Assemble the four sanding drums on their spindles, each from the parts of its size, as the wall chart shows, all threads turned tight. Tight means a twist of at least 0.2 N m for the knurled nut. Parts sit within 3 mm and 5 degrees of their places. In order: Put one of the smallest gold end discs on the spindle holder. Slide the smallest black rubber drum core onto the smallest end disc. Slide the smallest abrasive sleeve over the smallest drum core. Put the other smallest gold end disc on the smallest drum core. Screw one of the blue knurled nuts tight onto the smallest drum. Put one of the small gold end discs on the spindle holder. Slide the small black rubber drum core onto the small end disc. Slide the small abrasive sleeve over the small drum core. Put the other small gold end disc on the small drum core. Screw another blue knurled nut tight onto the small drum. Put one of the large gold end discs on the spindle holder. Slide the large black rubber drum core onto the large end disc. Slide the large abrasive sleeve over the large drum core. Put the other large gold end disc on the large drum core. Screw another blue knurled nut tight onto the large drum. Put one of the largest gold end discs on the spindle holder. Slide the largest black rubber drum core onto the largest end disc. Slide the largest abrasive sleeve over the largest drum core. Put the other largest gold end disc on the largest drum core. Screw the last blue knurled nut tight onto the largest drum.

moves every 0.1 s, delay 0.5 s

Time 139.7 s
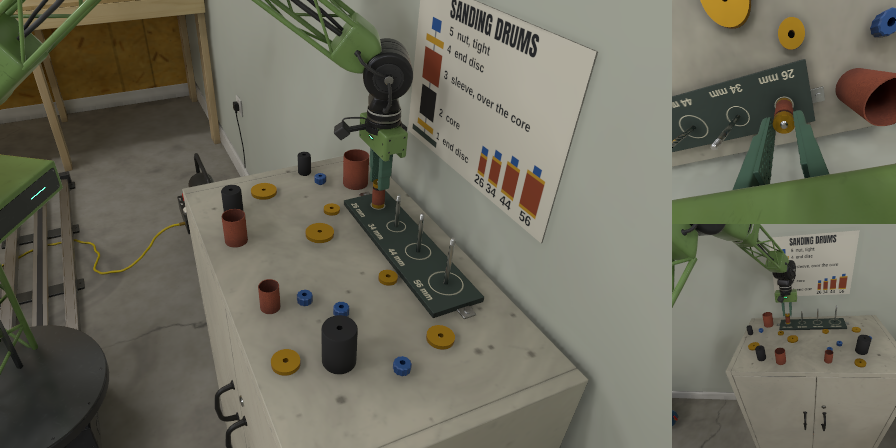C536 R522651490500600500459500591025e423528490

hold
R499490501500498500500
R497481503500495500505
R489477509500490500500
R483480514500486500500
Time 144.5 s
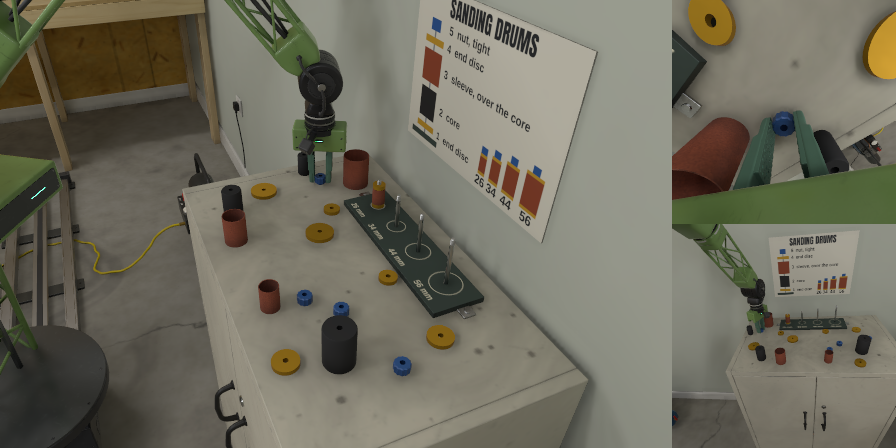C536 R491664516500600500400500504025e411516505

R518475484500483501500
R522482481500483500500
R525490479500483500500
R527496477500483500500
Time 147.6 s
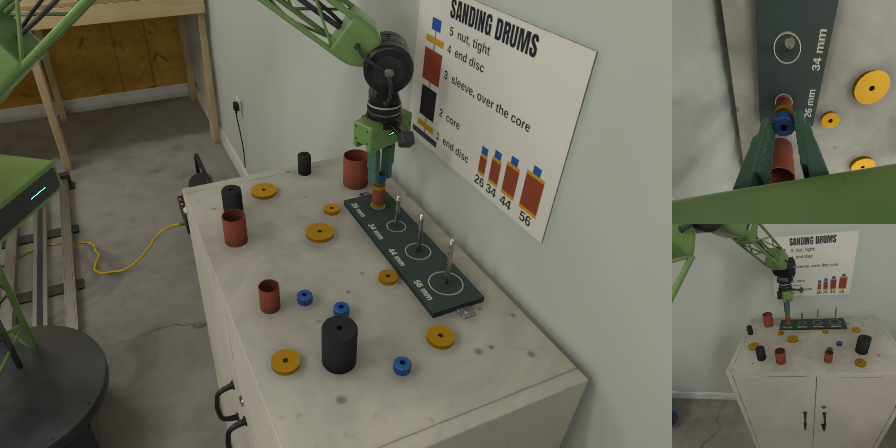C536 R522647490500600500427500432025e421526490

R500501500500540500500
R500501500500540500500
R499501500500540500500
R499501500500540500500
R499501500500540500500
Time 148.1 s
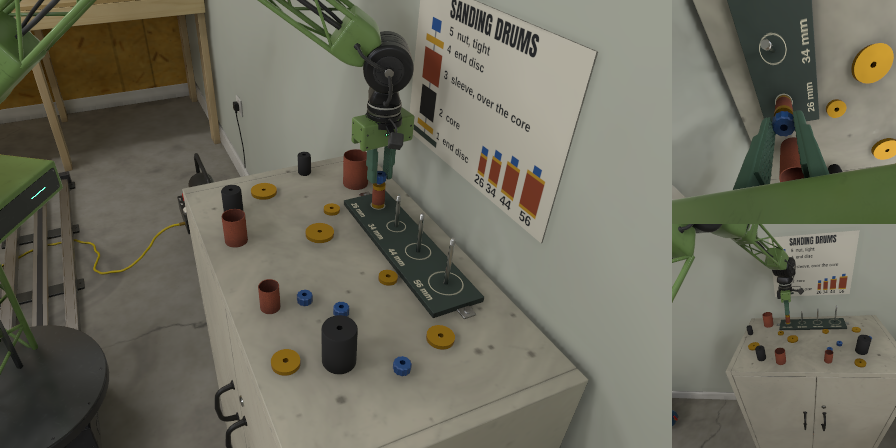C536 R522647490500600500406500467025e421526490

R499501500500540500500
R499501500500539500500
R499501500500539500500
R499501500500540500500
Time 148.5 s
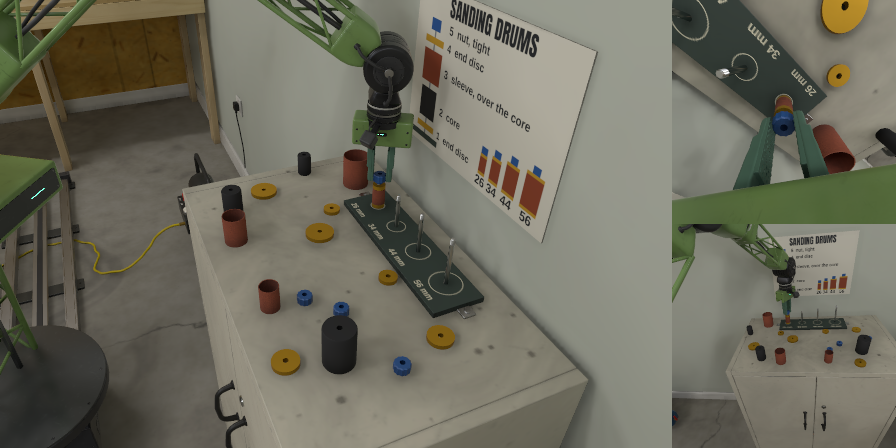C536 R522647490500600500404500528025e421526490

R499501500500540500500
R499501500500540500500
R499501500500540500500
R499501500500540500500
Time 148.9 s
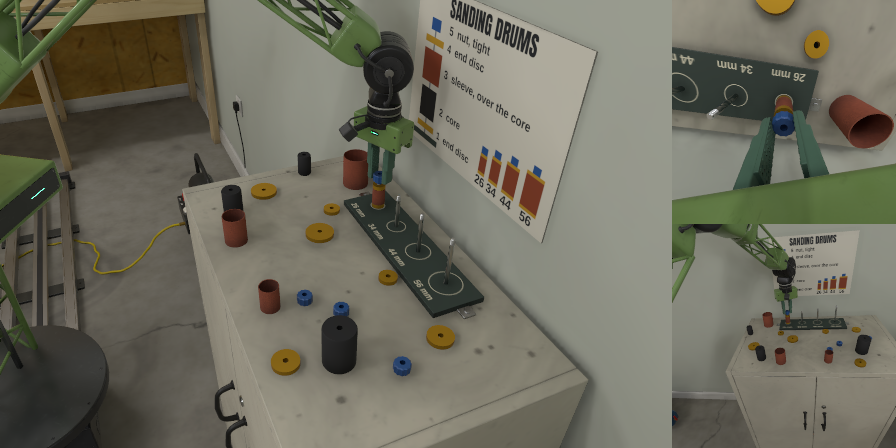C536 R522647490500600500437500578025e422526490

R499501500500539500500
R499501501500539500500
R499501501500540500500
R499501501500540500500
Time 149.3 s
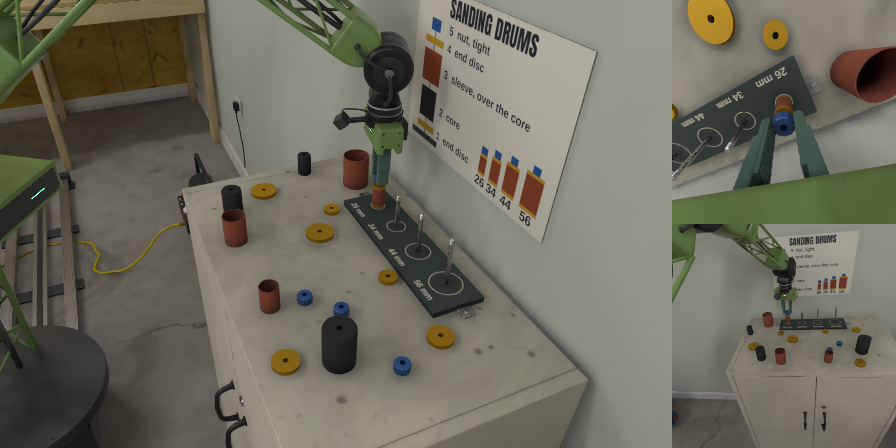C536 R522647490500600500494500600025e422526490

R499501500500540500500
R499501500500540500500
R499501501500539501500
R499501501500539501500
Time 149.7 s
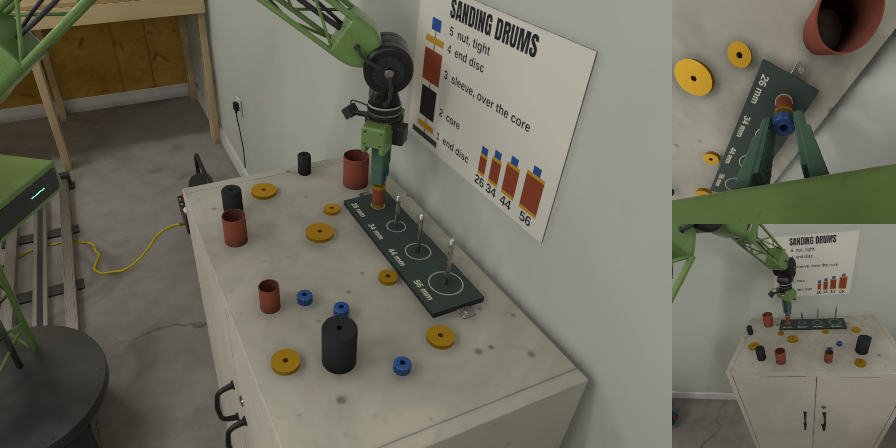C536 R522647490500600500553500585025e421526490

R499501501500540500500
R499501501500540500500
R499501501500540501500
R499501501500540501500
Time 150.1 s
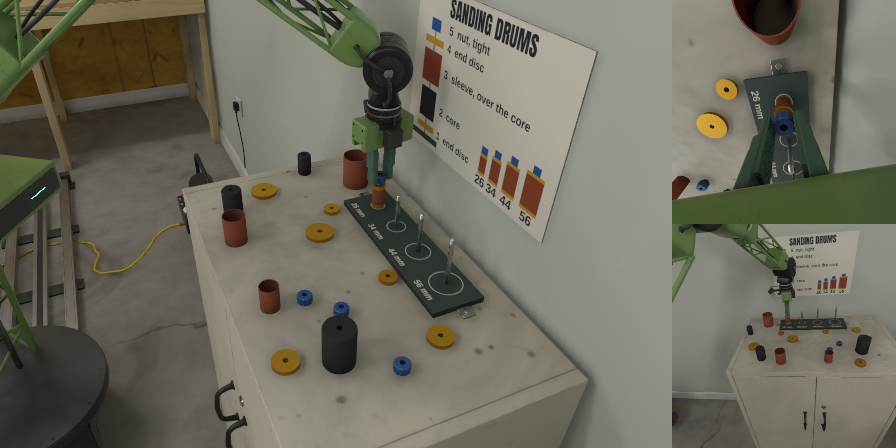C536 R522647490500600500592500539025e421526490

R499501501500532500500
R499501501500516500500
hold
hold
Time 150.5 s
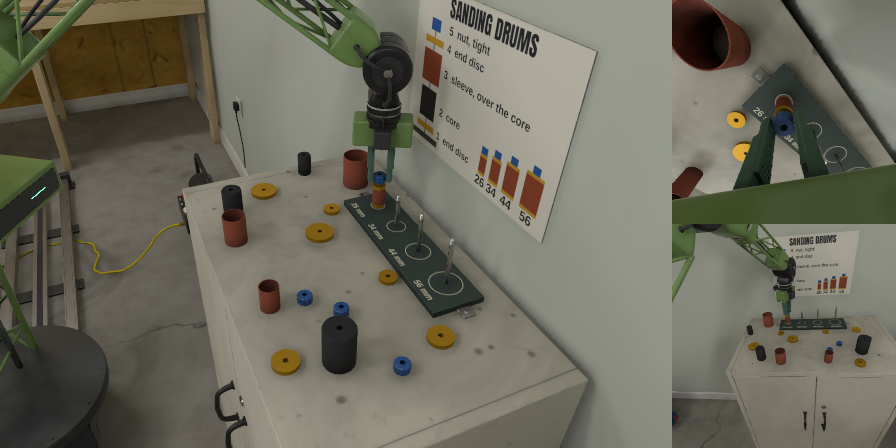C536 R522647490500600500598500478025e421526490

R500500500500500500500
hold
hold
hold
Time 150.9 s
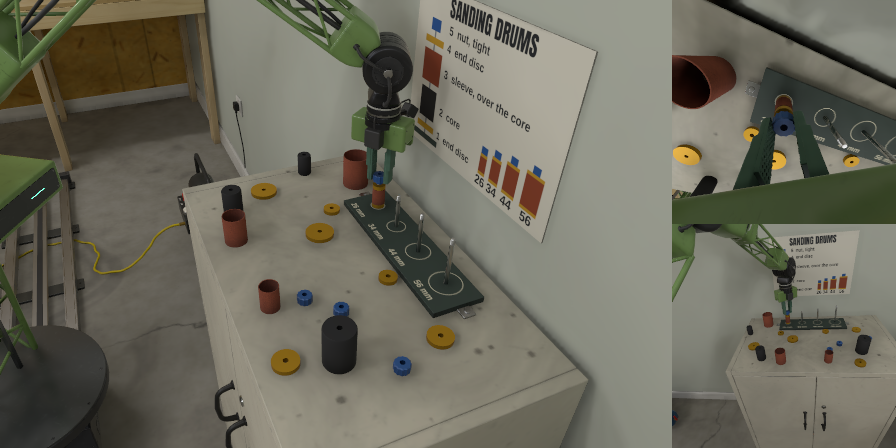C536 R522647490501600500587499450025e421526490

R500500501500484501510
R500501501500468501507
R500501500500464500500
R500501500500463500500
R500500500500461500500
R500500500500460500500
R500500500500461500500
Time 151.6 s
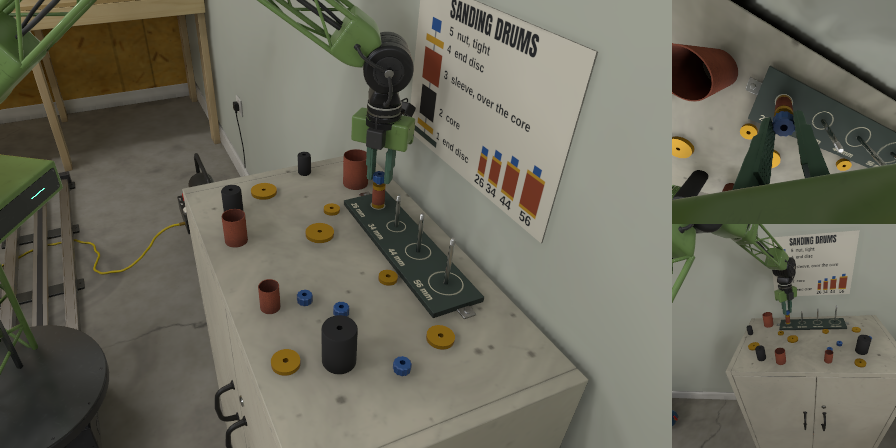C536 R522647490500600500596500472033e422526490

R500500500500461500500
R500500500500460500500
R500500500500460500500
R500500500500461500500
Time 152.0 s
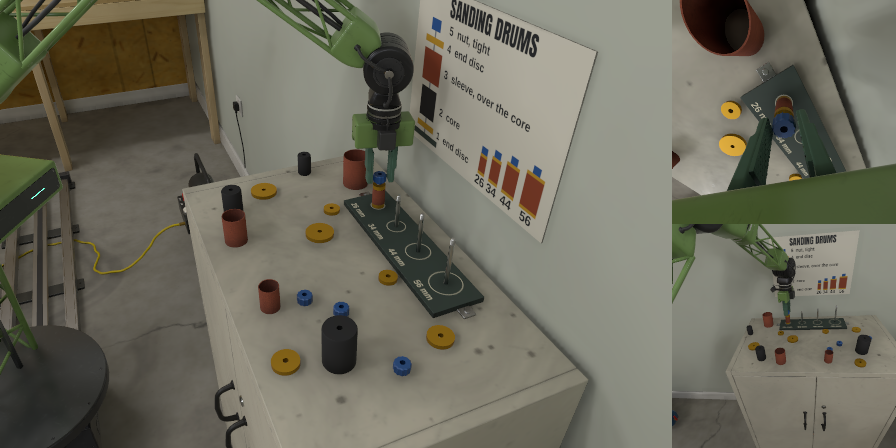C536 R522647490500600500595500531032e422526490

R500500500500461501500
R500500500500461501500
R500501500500461500500
R500500500500460500500
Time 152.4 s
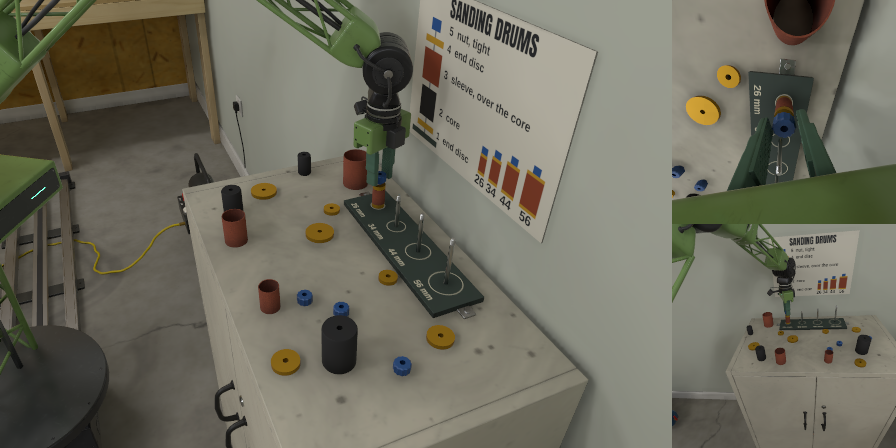C536 R522647490500600500560500580032e422526490

R500499500500460500500
R500501500500461500500
R500500500500461500500
R500500500500461500500
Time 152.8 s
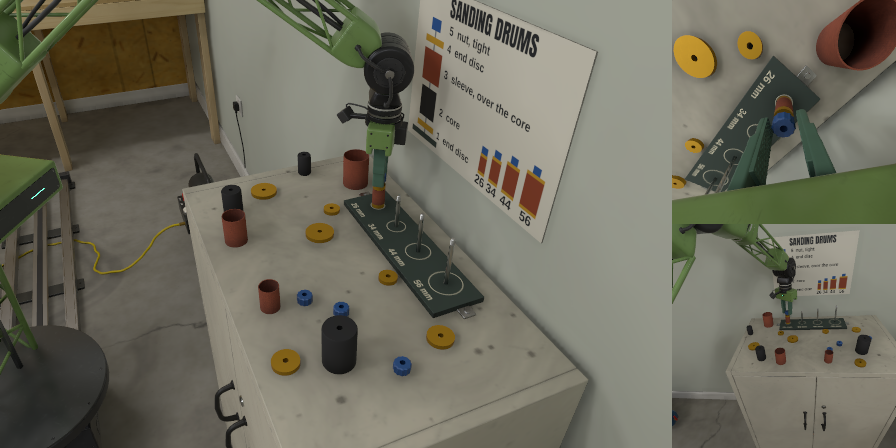C536 R522648490500600500503500600032e422526490

R500500500500461500500
R500499500500460500500
R500500500500460500500
R500500500500461500500
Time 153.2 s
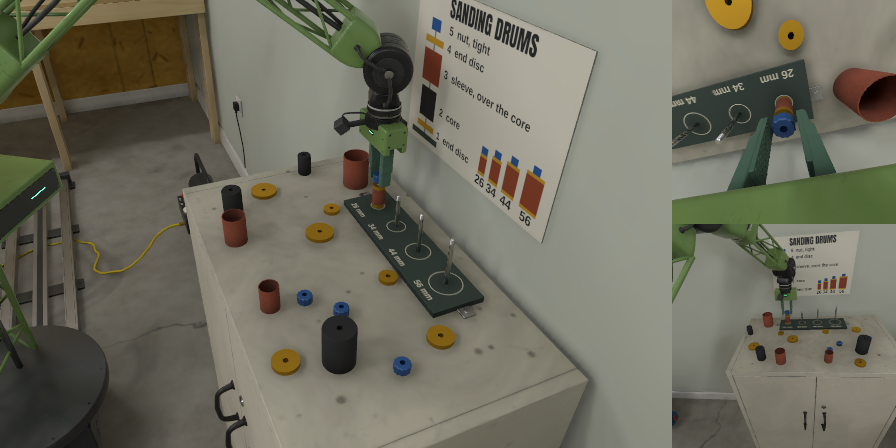C536 R522647490500600500445500584032e422526490

R500500500500461500500
R500500500500461500500
R500500500500461500500
R500500500500460500500
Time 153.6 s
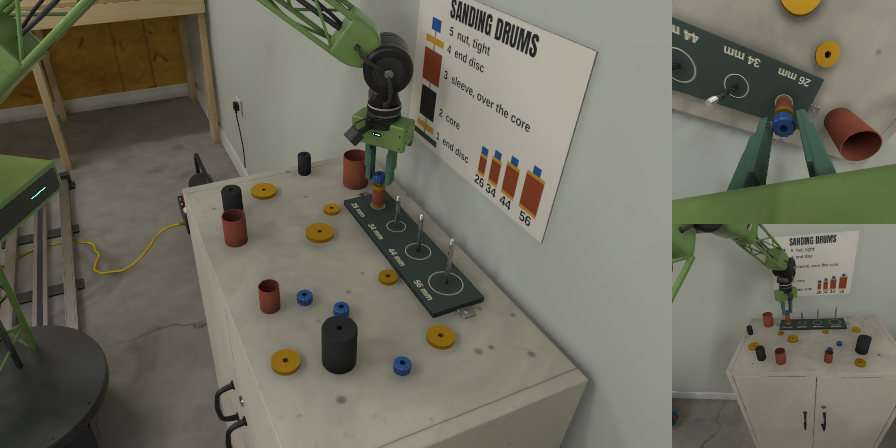C536 R522647490500600500407500536032e422526490

R500500500500460500500
R500500500500461500500
R500500500500466500484
R500500500500494500500
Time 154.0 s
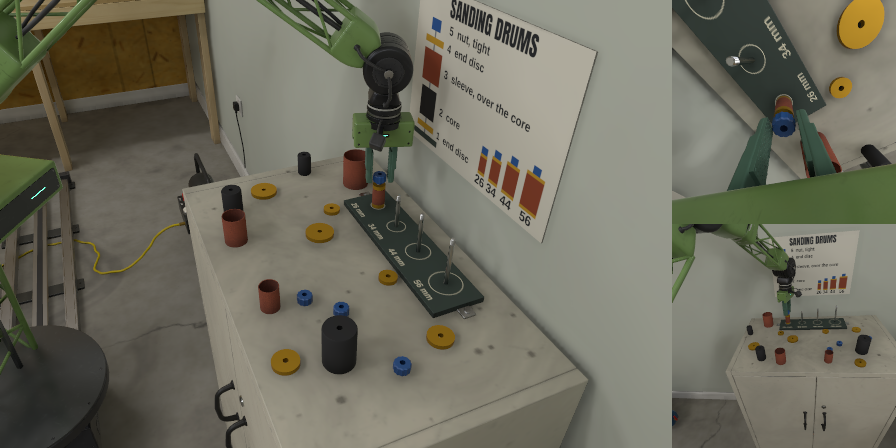C536 R522647490500600500403500477032e422526490

R500500500500525500500
R500500500500538500500
R500500500500540500500
R500500500500540500500
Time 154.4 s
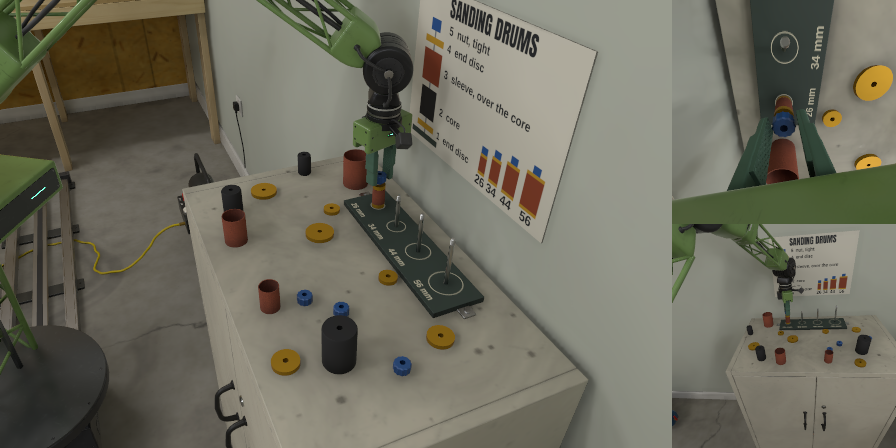C536 R522647490500600500432500427031e422526490

R500500500500540500500
R500500500500539500500
R500500500500539500500
R500500500500540500500
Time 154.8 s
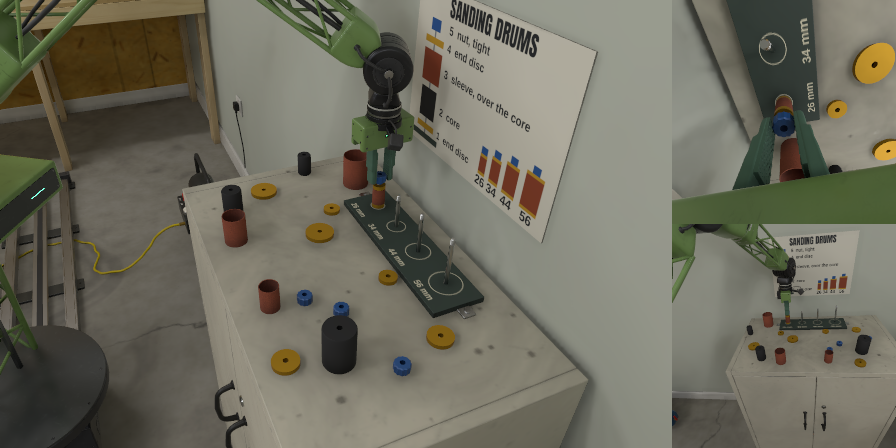C536 R522647490500600500406500467025e422526490

R500500500500540500500
R500500500500539500500
R500500500500539500500
R500500500500539500500
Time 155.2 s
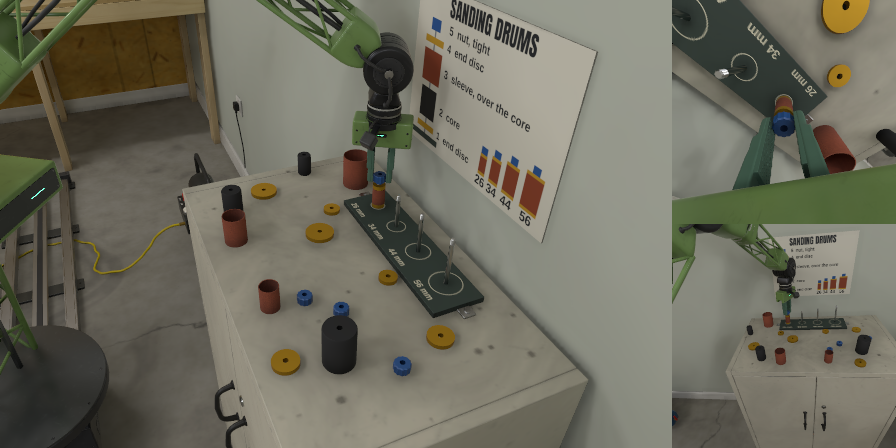C536 R522647490500600500404500528025e422526490

R500500500500540500500
R500500500500540500500
R500500500500539500500
R500500500500539500500
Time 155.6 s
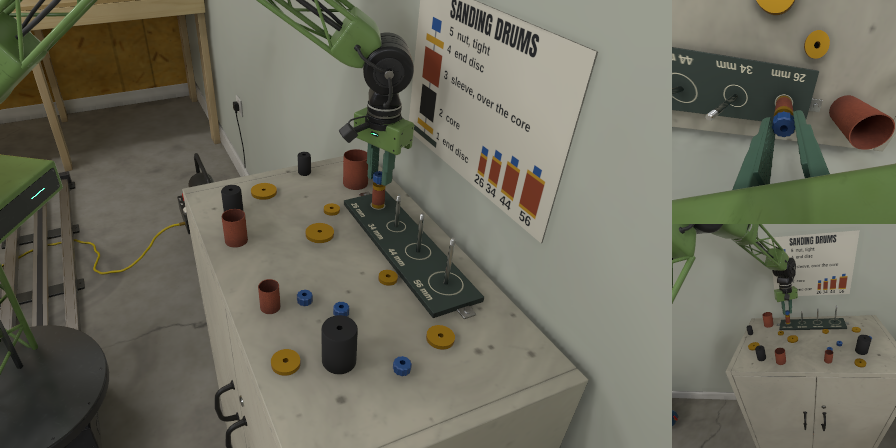C536 R522647490500600500437500578025e422526490

R500500500500540500500
R500500500500540500500
R500500500500539500500
R500500500500539500500
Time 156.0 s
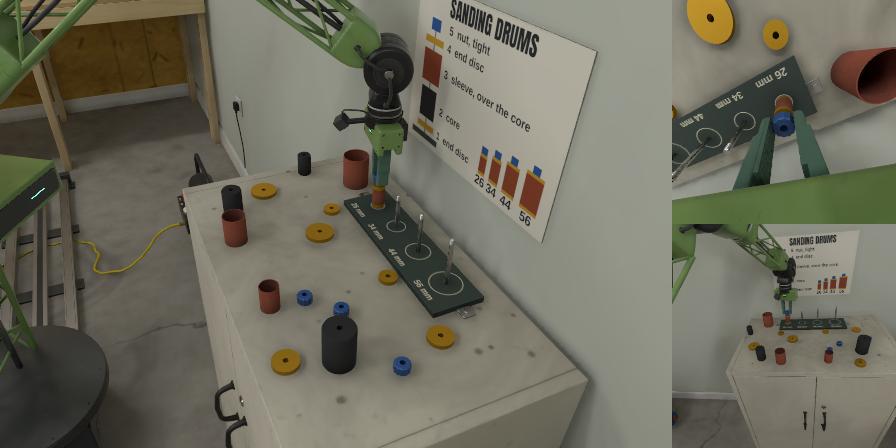C536 R522648490500600500493500600025e422526490

R500500500500540500500
R500500500500540500500
R500500500500539500500
R500500500500539500500
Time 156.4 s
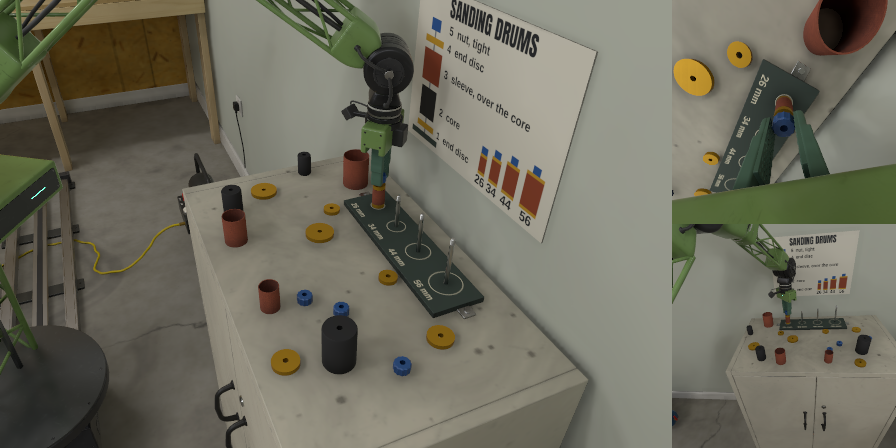C536 R522648490500600500552500585025e422526490

R500500500500539500500
R500500500500540500500
R500500500500540500500
R500500500500539500500
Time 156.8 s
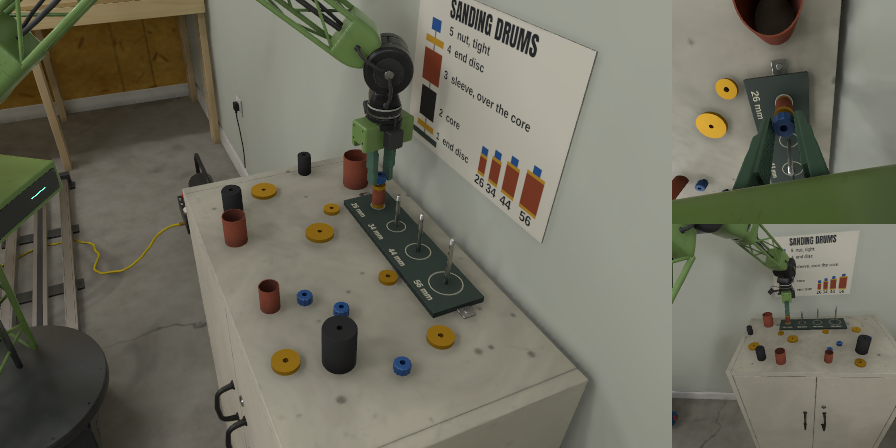C536 R522648490500600500592500540025e422526490

R500500500500533500500
R500500500500518500500
hold
hold
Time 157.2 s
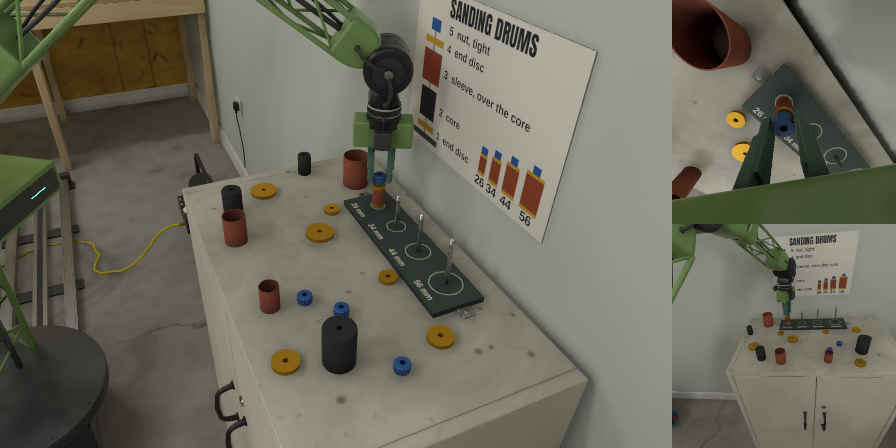C536 R522648490500600500598500480025e422526490

R500500500500483500510
R500500500500466500507
R500500500500461500500
R500500500500460500500
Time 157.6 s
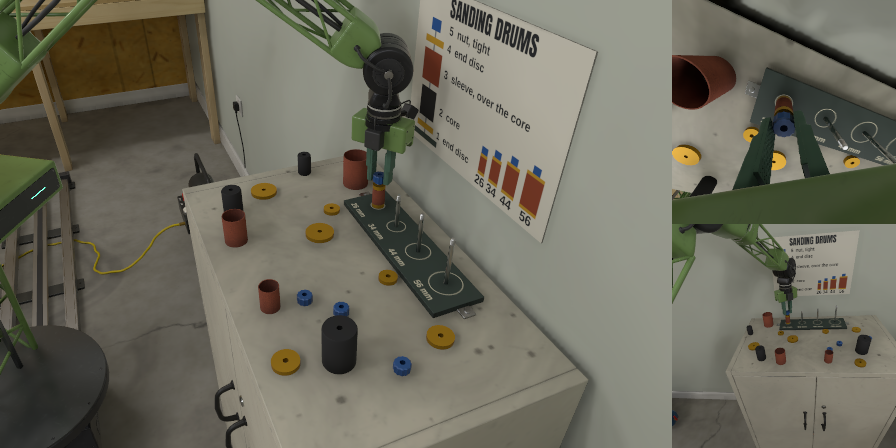C536 R522648490500600500587500451025e422526490

R500500500500460500500
R500500500500461500500
R500500500500461500500
R500500500500461500500
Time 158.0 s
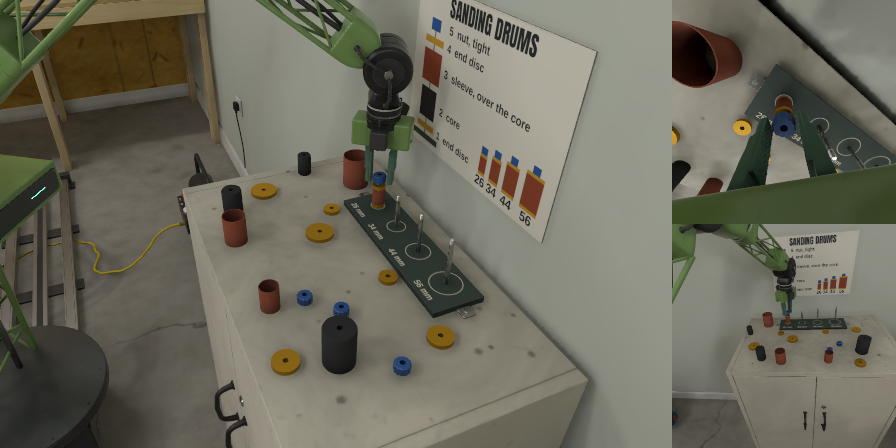C536 R522648490500600500599500489033e422526490

R500500500500461500500
R500500500500461500500
R500500500500461500500
R500500500500460500500
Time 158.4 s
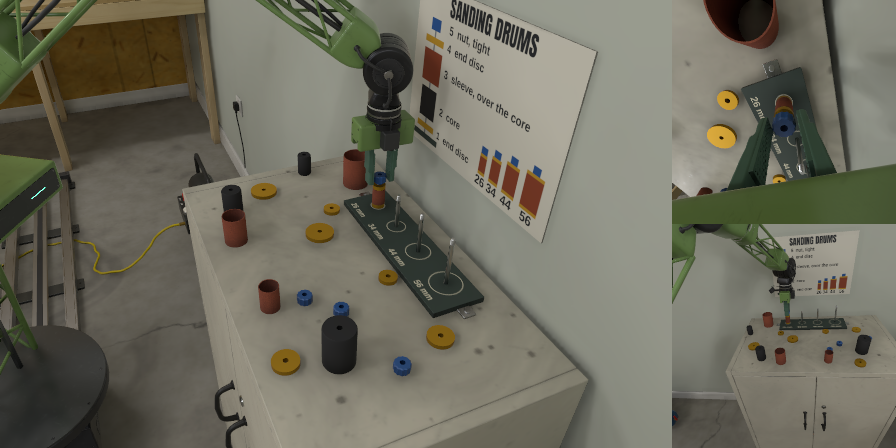C536 R522648490500600500587500549033e422526490

R500500500500460500500
R500500500500461500500
R500501500500461500500
R500501500500461500500
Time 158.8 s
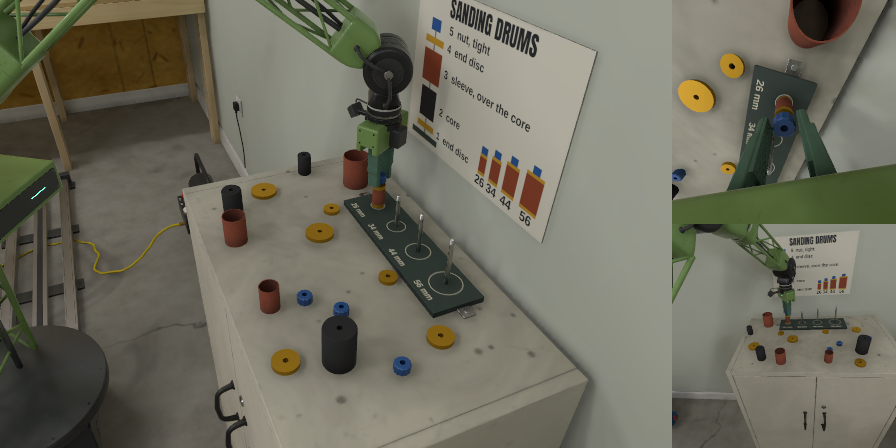C536 R522648490500600500544500590033e422526490

R500500500500461500500
R500499500500461500500
R500500500500461500500
R500500500500461500500
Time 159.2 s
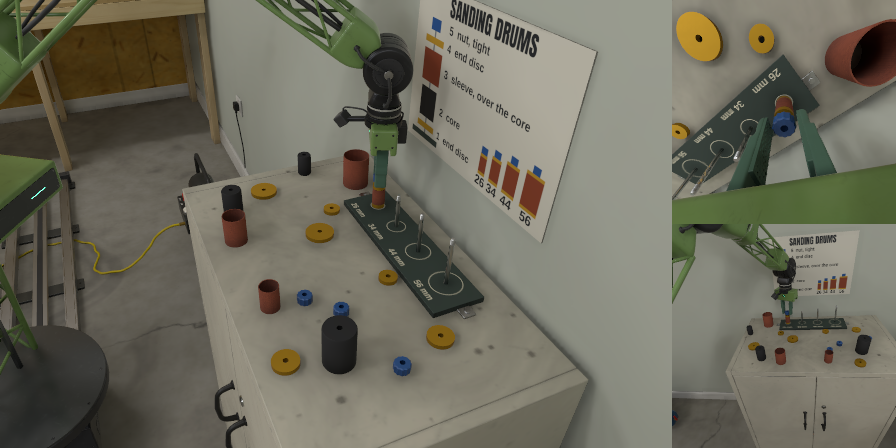C536 R522648490500600500484500599033e422526490

R500500500500461500500
R500500500500461500500
R500500500500460500500
R500500500500460500500
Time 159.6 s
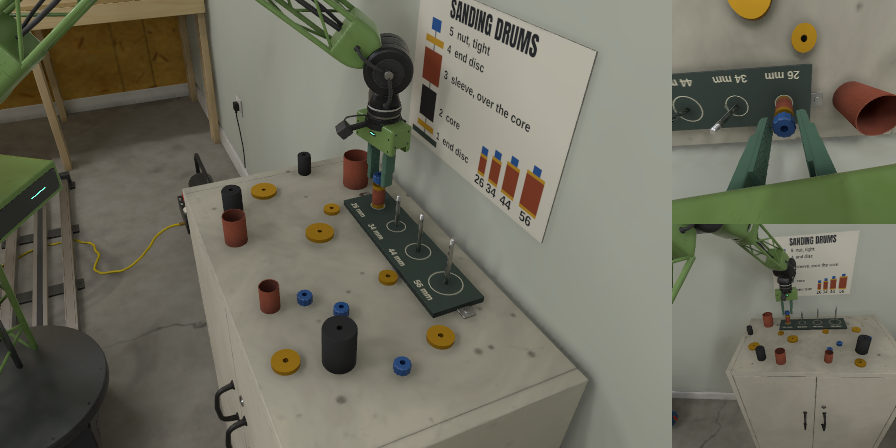C536 R522648490500600500431500572033e422526490

R500500500500461500500
R500500500500461500500
R500500500500461499500
R500500500500461499500
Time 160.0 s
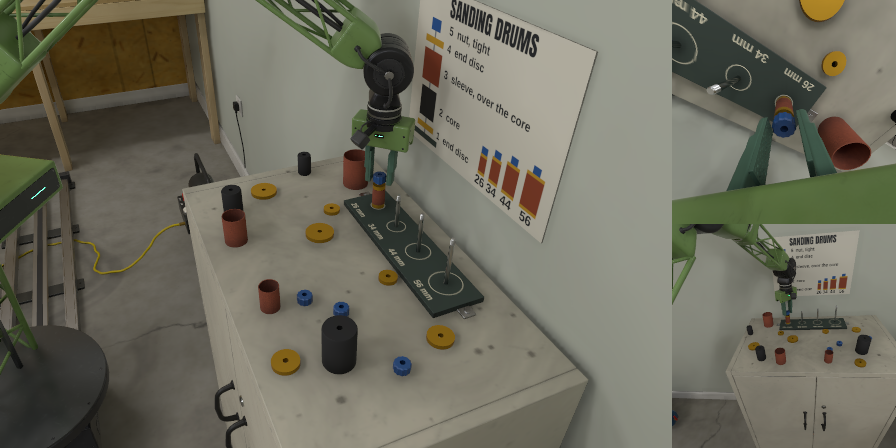C536 R522648490500600500402500519033e422526490

R500500500500461500500
R500500501500473500484
R500500500500504500500
R500500500500530500500
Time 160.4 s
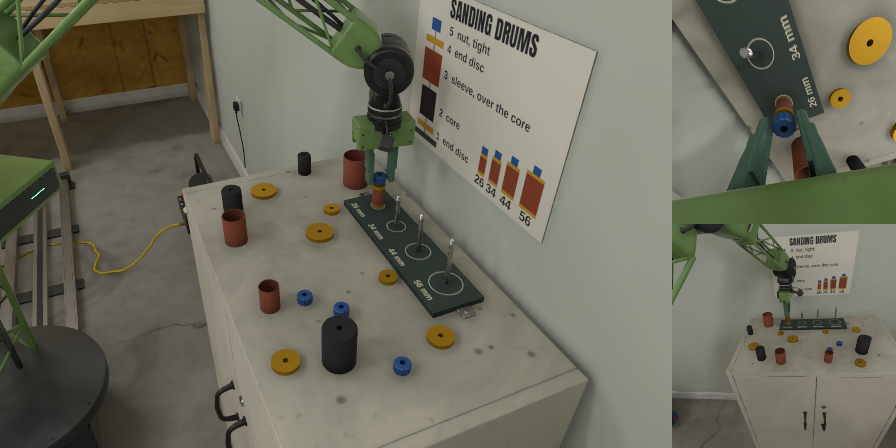C536 R522648490500600500409500459033e422526490

R500500500500539500500
R500500500500540500500
R500500500500540500500
R500500500500540500500
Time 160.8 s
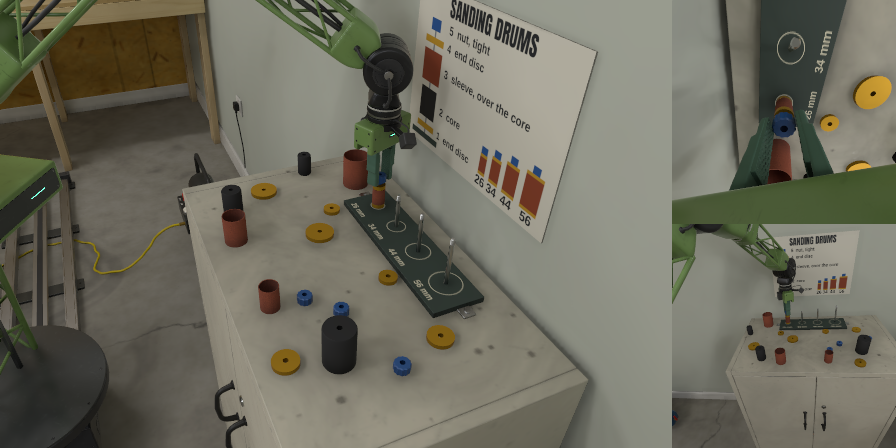C536 R522648490500600500425500434026e422526490

R500500500500539500500
R500500500500539500500
R500500500500539500500
R500500500500539500500
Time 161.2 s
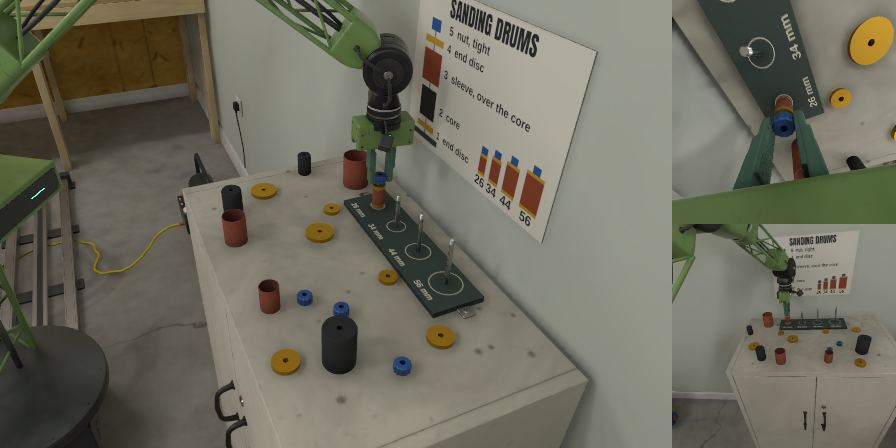C536 R522648490500600500401500488025e422526490

R500500500500539500500
R500500500500540500500
R500500500500540500500
R500500500500539500500
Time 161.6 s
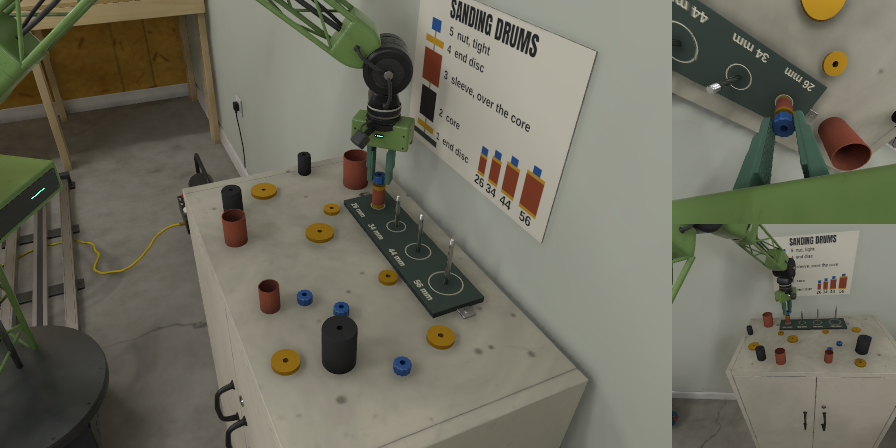C536 R522648490500600500412500547025e422526490

R500500500500539500500
R500500500500539500500
R500500500500539500500
R500500500500539500500
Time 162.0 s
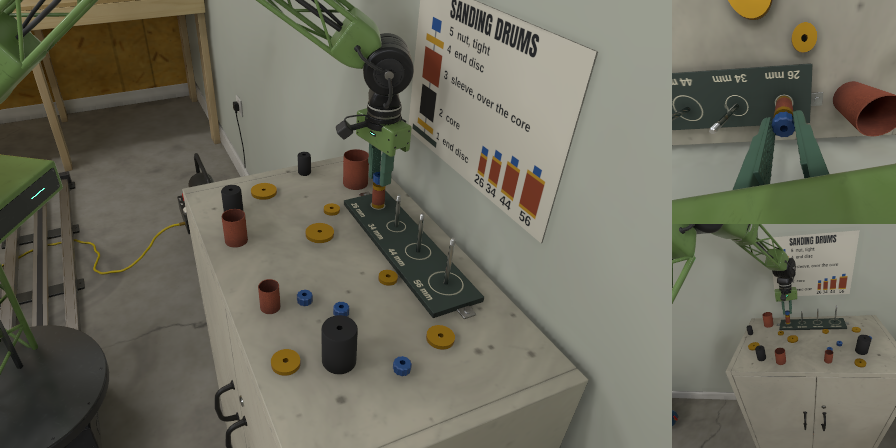C536 R522648490500600500455500589025e422526490

R500500500500540500500
R500500500500540500500
R500500500500539500500
R500500500500539500500
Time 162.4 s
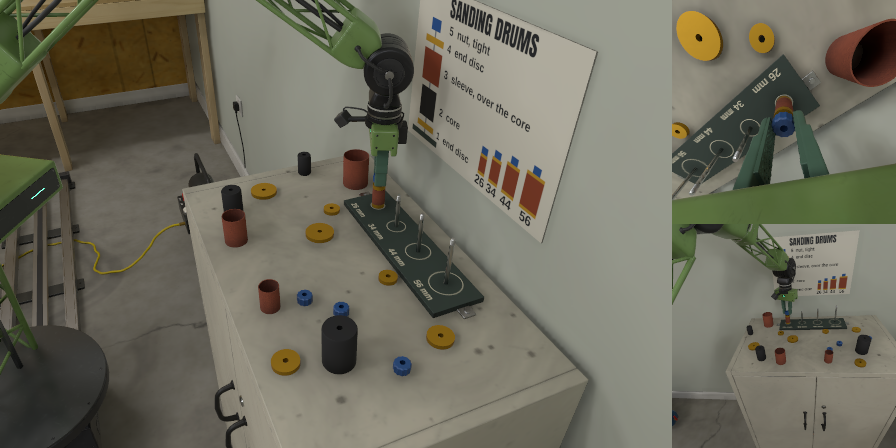C536 R522648490500600500514500599025e422527490

R500500500500539500500
R500500500500539500500
R500500500500539500500
R500500500500540500500
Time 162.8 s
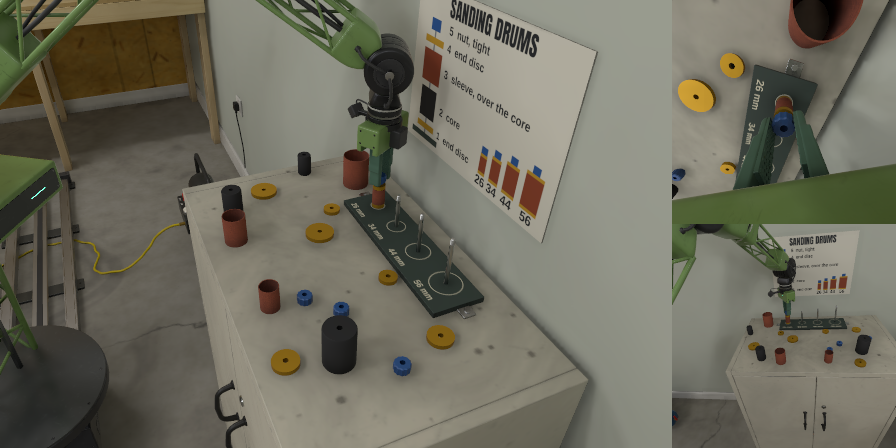C536 R522648490500600500568500573025e422527490

R500500500500540500500
R500500500500539500500
R500500500500539500500
R500500500499529500500
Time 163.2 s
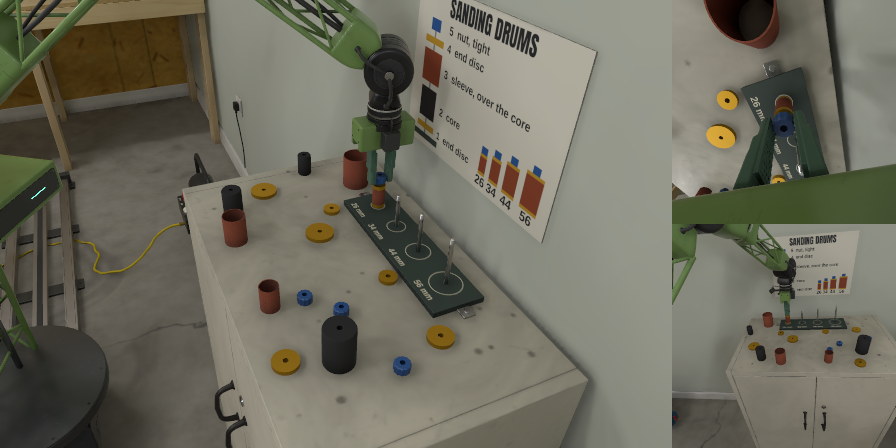C536 R522648490500600500598500521025e422527490

R500500500500512500500
R500500500500502500500
hold
R500500500500500500510
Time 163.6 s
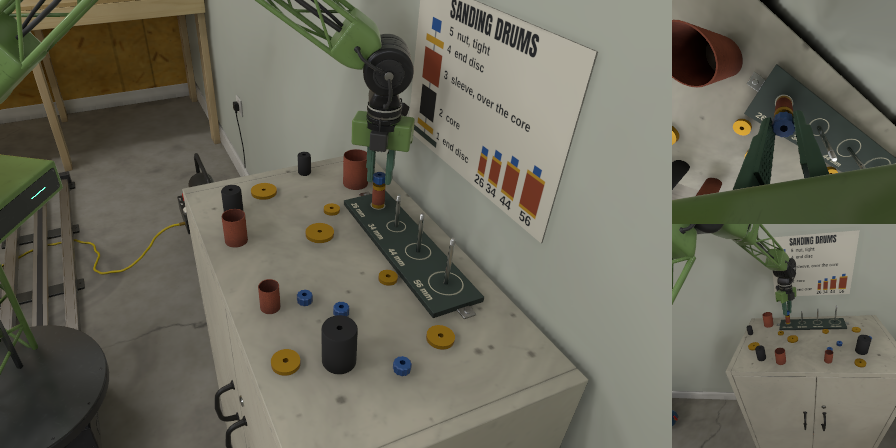C536 R522648490500600500592500461025e422526490

R500500500500489500507
R500500500500473500500
R500500501500463500500
R500500501500461500500
R500500500500461500500
